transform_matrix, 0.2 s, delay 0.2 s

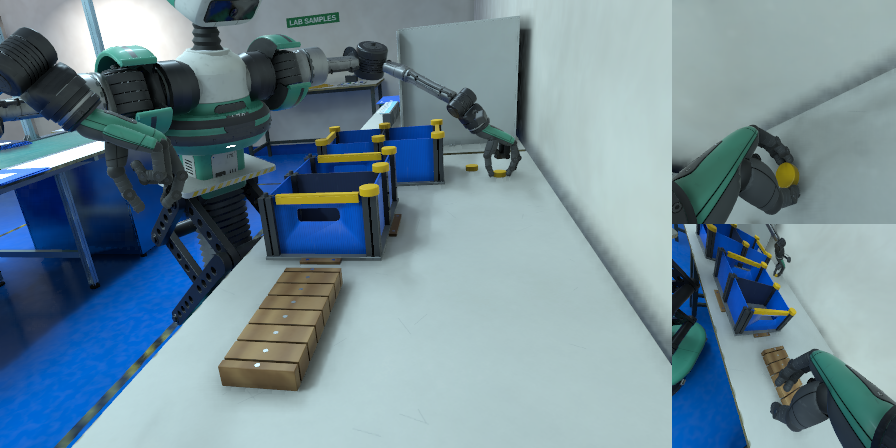R 446 -387 1008, -1 0 -100, 38 92 -1, 21, tips 15 28 125, 24 64 126, 7 65 125, -10 40 66, -21 39 60. L 529 558 815, 1 0 -100, -70 -71 -1, 32, tips 15 -19 124, 24 -63 126, 7 -69 125, -10 -40 66, -21 -39 60. Base. Camera 1079 -660 1184, -66 66 -35, 73 68 -10
right matrix: -0.923 0.385 -0.006 0.446 0.385 0.923 -0.005 -0.387 0.004 -0.007 -1.000 1.008; gripper: 0.021; thumb: 0.015 0.028 0.125; index: 0.024 0.064 0.126; middle: 0.007 0.065 0.125; ring: -0.010 0.040 0.066; little: -0.021 0.039 0.060
left matrix: 0.713 -0.701 0.011 0.529 -0.701 -0.713 0.002 0.558 0.007 -0.009 -1.000 0.815; gripper: 0.032; thumb: 0.015 -0.019 0.124; index: 0.024 -0.063 0.126; middle: 0.007 -0.069 0.125; ring: -0.010 -0.040 0.066; little: -0.021 -0.039 0.060
base: 0.000 0.000 0.000

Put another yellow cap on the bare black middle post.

right matrix: -0.923 0.385 -0.007 0.446 0.385 0.923 -0.005 -0.386 0.004 -0.008 -1.000 1.008; gripper: 0.022; middle: 0.007 0.064 0.125
left matrix: 0.713 -0.701 -0.001 0.526 -0.701 -0.713 -0.003 0.557 0.001 0.003 -1.000 0.811; gripper: 0.013; thumb: 0.017 -0.036 0.121; index: 0.022 -0.053 0.123; middle: 0.006 -0.063 0.123; ring: -0.010 -0.040 0.064; little: -0.021 -0.039 0.057
